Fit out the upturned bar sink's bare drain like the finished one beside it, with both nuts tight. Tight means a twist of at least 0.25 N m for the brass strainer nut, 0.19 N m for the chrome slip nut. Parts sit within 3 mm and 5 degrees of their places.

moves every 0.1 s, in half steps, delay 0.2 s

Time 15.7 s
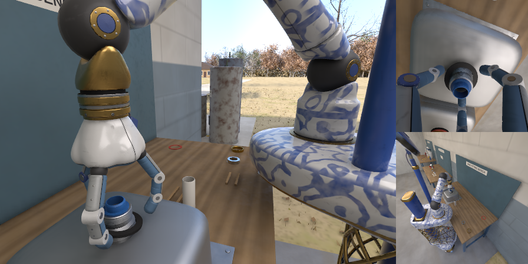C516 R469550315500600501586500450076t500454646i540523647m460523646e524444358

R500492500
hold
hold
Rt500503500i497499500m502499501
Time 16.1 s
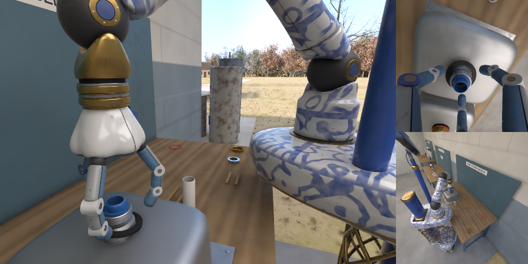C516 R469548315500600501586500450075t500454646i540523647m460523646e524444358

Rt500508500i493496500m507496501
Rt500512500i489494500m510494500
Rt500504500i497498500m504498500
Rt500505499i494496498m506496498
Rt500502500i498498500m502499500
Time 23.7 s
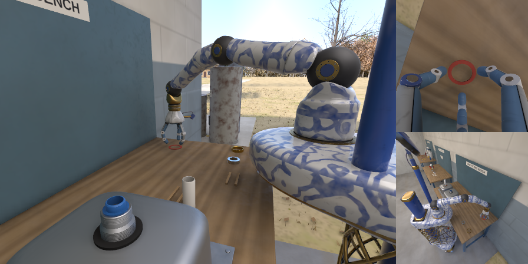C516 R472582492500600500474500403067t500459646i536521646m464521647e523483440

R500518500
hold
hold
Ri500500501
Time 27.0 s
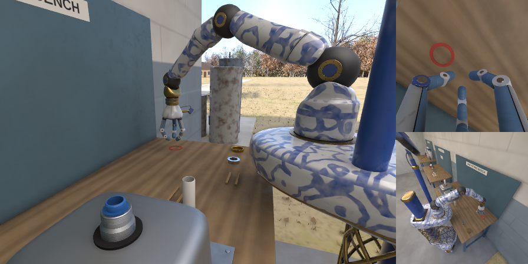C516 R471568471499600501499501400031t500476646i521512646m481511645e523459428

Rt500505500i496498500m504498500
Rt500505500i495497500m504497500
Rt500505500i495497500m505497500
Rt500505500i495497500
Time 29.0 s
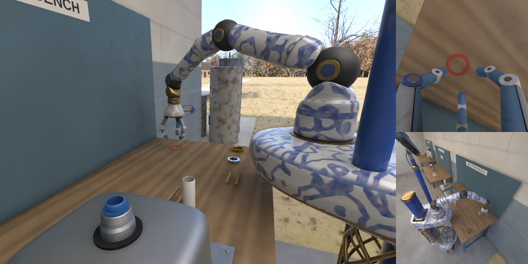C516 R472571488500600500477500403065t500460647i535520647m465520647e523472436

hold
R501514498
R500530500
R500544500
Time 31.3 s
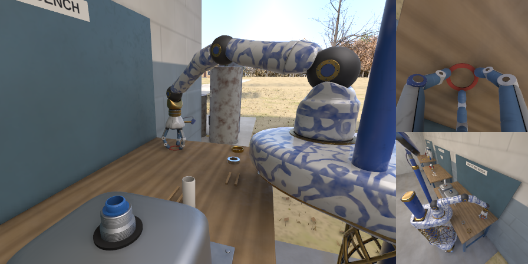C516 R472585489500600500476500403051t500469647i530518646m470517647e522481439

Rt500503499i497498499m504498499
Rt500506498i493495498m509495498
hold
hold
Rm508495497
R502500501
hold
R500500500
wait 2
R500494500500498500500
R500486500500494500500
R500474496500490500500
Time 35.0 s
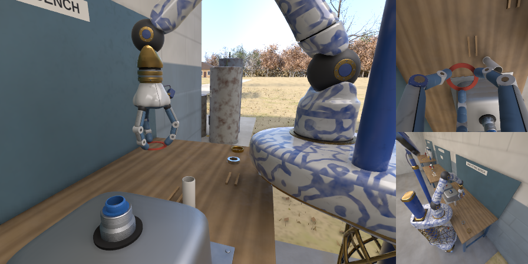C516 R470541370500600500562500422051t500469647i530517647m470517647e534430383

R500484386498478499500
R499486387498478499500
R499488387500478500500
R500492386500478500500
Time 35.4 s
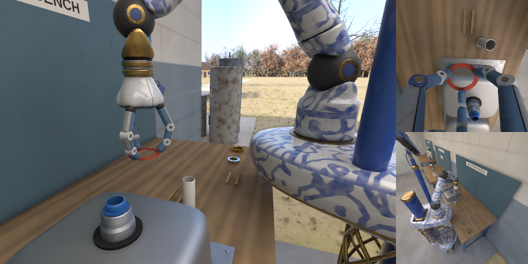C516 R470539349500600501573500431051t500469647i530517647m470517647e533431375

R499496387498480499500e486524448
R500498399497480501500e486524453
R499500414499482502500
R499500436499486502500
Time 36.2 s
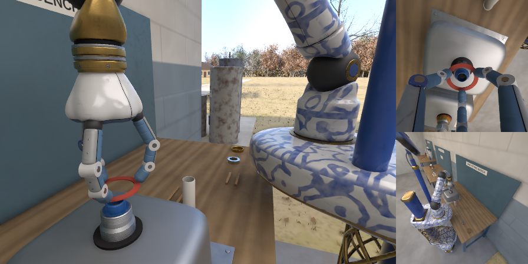C516 R469538316501600501586500450051t500469647i530517647m470517647e527440360

R499498502
hold
R500504500
R499510497
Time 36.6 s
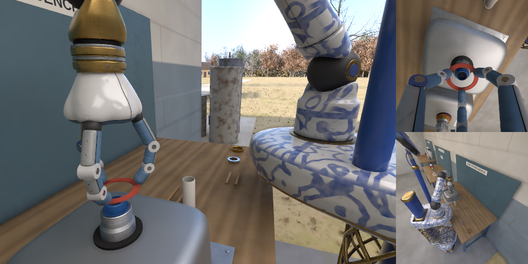C516 R469538316500600500586500450051t500469647i530517647m470517647e527440360

R500522496
R500532496
R501536498
R501536498
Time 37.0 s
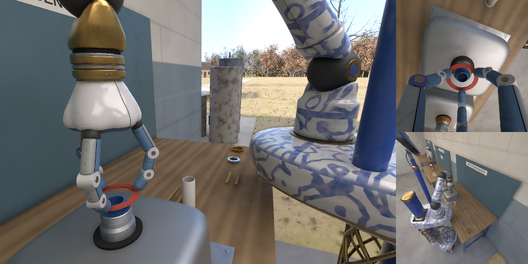C516 R469543315500600500586500450051t500469647i530517647m470517647e526441359

R500534500
R500532500
R500526500
R502520501
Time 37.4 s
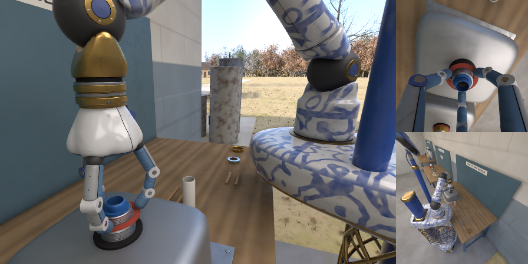C516 R469550315500600500586500450051t500469647i530517647m470517647e524444358

R502514501
R500510500
hold
R500502500
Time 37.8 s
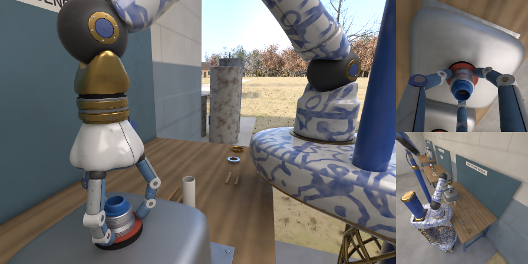C516 R469553315500600500586500450051t500469647i530517647m470517647e522446357

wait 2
Rt500505498i493496498m507496498
Rt500501499i497498499m503498499
Rt500496500i501501500m499500500
Rt500494500i502501500m498501500
Rt500494500i502502500m497502500
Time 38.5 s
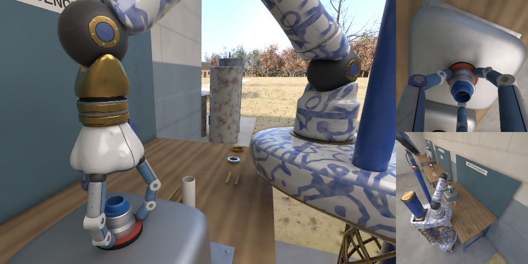C516 R469553315500600500586500450051t500468646i530517647m470517647e522446357

Rt500497500m498501500
hold
hold
R500490500500502500500t500494500i505503500m495503500
R500476500500504500500
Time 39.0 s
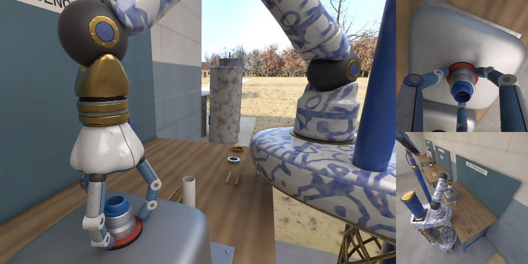C516 R469553315500600500586500450059t500463647i532519647m468518647e522446357

R500458500500508500500
R501438503500514500500
R503430521500518500500
R508434556500522500500
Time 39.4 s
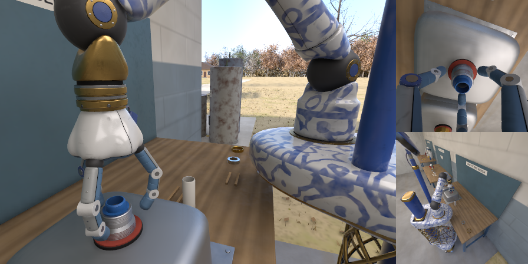C516 R469543315500600500582500443069t500457647i537521647m463521647e525442358

R512454587500524500500e539452542
R516476605498526499500e538456544
R518496610501526498500
R521508614501524498500
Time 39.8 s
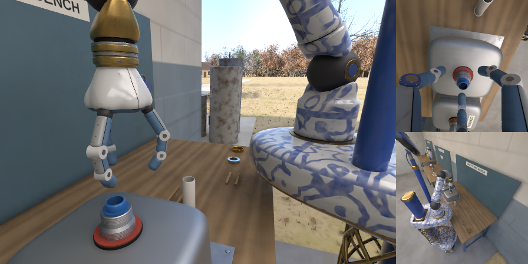C516 R471535331499600499573500431069t500457647i537521647m463521647e533433367

R523514613501524498500
R526516612501524498500
R528518608501526498500
R531520608502526501500
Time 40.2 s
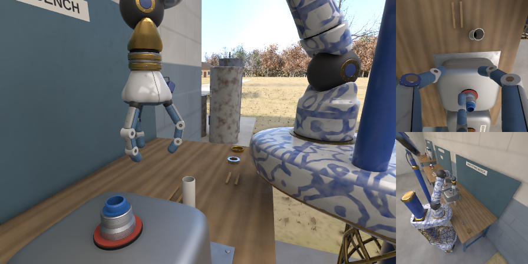C516 R477538357500600499557499418069t500457647i537522647m463521647e539427376

R533522607502524501500
R536524606501524498500
R537526604501526498500
R539526605500526500500
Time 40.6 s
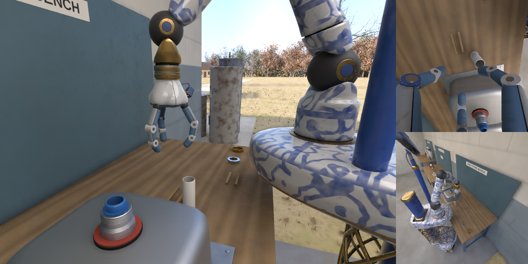C516 R483542376500600499544500410069t500457647i537522647m463521647e543424383

R541524604502524501500
R545526601503524499500e507498526
R546526600501526498500e503502526
R548526600501526498500
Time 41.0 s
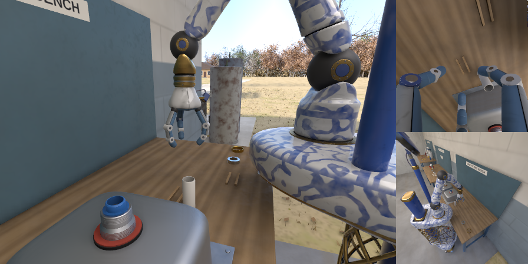C516 R494549400500600500524500403069t500457647i537522647m463521647e545424390

R549526601502526501500
R551528598502524501500
R555528595501524498500
R555526595501524498500
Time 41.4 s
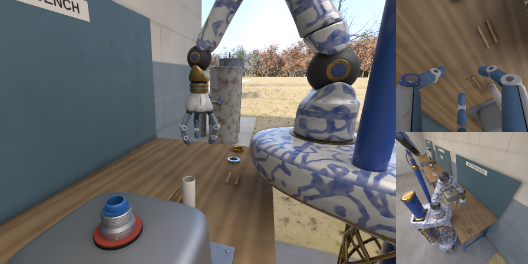C516 R504554421499600499506499400069t500457647i537522647m463521647e546425398

R557526596503526499500
R559526595502526501500
R560526593500526500500
R561524592500524500500
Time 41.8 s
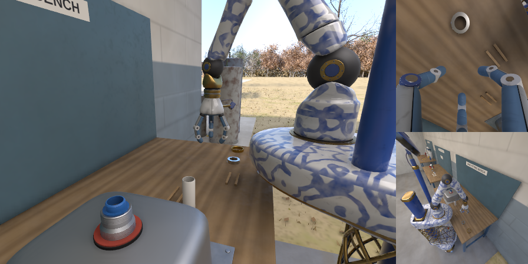C516 R517560441499600499488499401069t500457647i537522647m463521647e547427410

R564524591501524498500e508520551
R567524590503524499500
R567522590503526499500
R569522589502526501500
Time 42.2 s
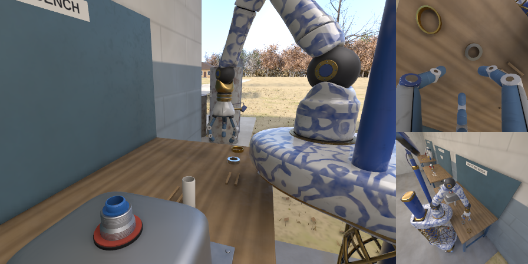C516 R530565459500600499470499404069t500457647i537522647m463521647e550432422

R565520580500524500500
R557516569501522498500
R546512555501518498500
R536508540502514501500
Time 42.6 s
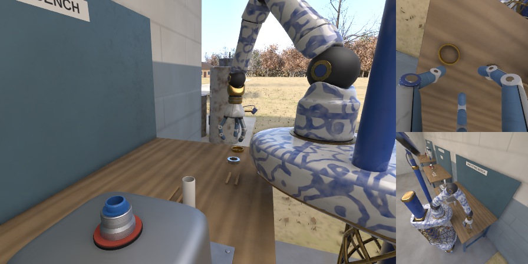C516 R543569475500600499455499411069t500457647i537522647m463521647e555437433

R523504525502508501500
R510502512
hold
hold
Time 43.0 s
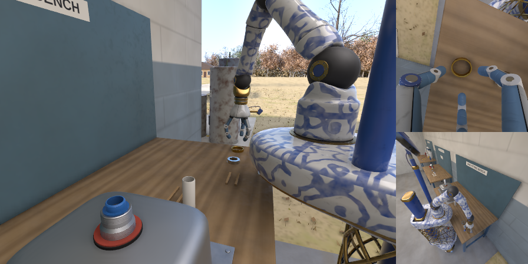C516 R548570480499600500450499413069t500457647i537522647m463521647e558439437

hold
R498514499
R498530499
R497544496501502498500
R497550496e479534523
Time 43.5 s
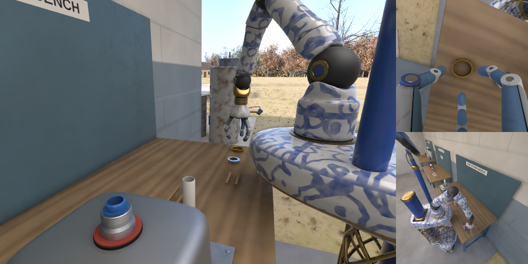C516 R547572480500600500450500413069t500457647i537522647m463521647e558441439

R498548499e482534522
R500540500
R500526500
R500516500
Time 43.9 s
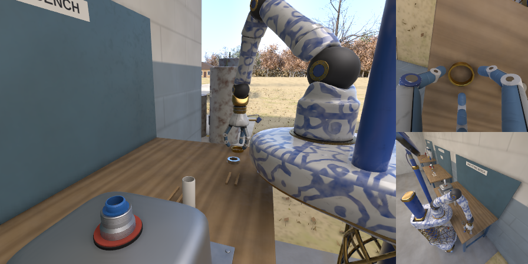C516 R547582479500600500450500414069t500457647i537522647m463521647e554448443

R500508500
hold
hold
R501500498i501500500
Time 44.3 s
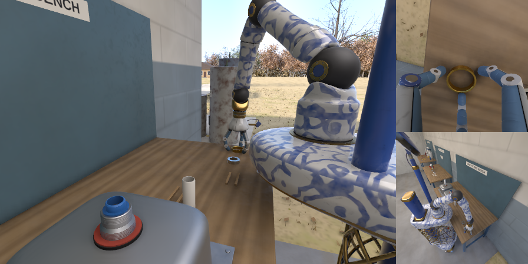C516 R547585479500600500450500414069t500457647i537521646m463521647e554449445

R501498498t500503500i498498500m502499500
Rt500505500i496497500m504498500
Rt500505500m504498500
Rt500505500i496498500m504498500
Rt500505500i496498500m504498500
Rt500505500i496498500m504497500
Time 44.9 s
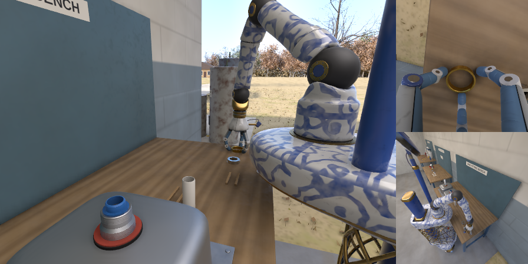C516 R547585479500600500450500414061t500462647i533519646m466519647e554449444

Rt500500499i496498500m501499500
Rt500503499m503498499
Rt500509498i490494497m511494497
Rt500515496i483490494m518490494
Rt500516495i481489492m521488492
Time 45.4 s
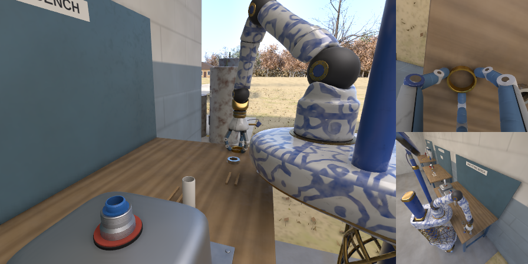C516 R547585479500600500450500414054t500466646i530517647m469518647e554449444

hold
hold
R500486500498496499500
R498474499498490499500
R487462487500484500500
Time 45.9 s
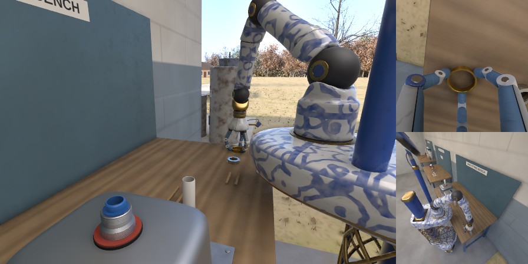C516 R547583479501600500451500413053t500466646i529517646m469518646e554448444

R473456469500480500500
R456454449500474500500
R442456433500468500500
R436458423500466500500
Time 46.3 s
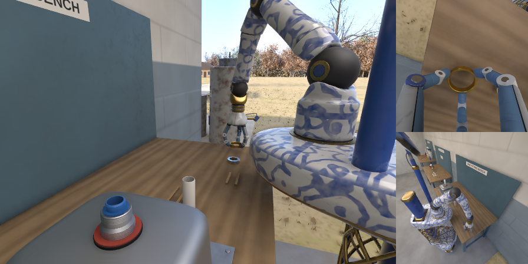C516 R542575473501600500463500407053t500466646i529517646m469518646e553441437

R433460419500466500500
R436464418497466501500e477468439
R437466416497466501500e479472440
R438468415498468499500e485476441
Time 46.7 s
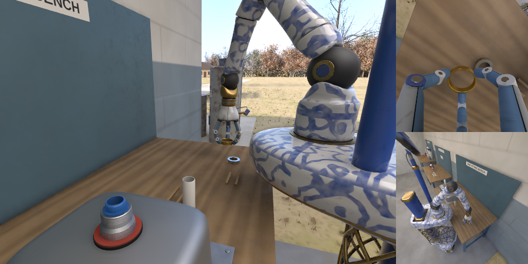C516 R526566455500600500490500400053t500466646i529517646m469518646e549433424

R439468413500468500500e491478442
R441468414500466500500
R442470412497466501500
R442472410497466501500
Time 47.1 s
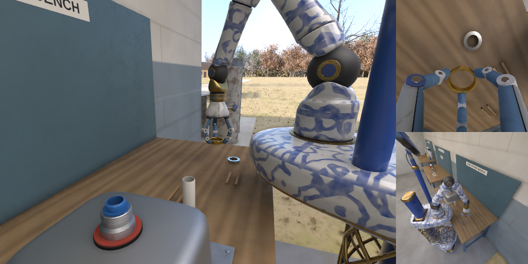C516 R513560437501600501515501401053t500466646i529517646m469518646e546428411

R445472409498468499500
R448470408500468500500
R448472408499466502500
R450472408497466501500
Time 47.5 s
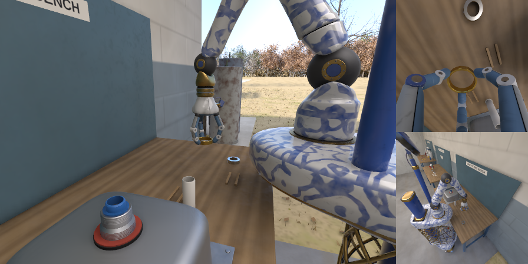C516 R503555420501600501535500406053t500466646i529517646m469518646e546425401

R451474406498466499500
R452474404498468499500e491498460
R453476402499468502500
R458476402499466502500
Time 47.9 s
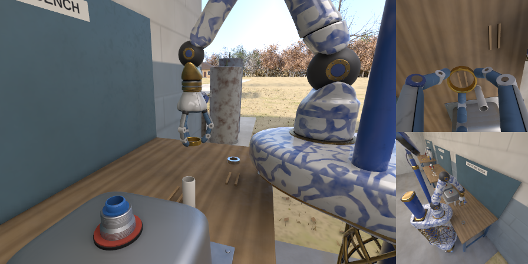C516 R492549401501600500557500418053t500466646i529517646m469518646e544424393

R460476401497466501500
R461476400497466501500
R462478398500468500500
R465480397500468500500
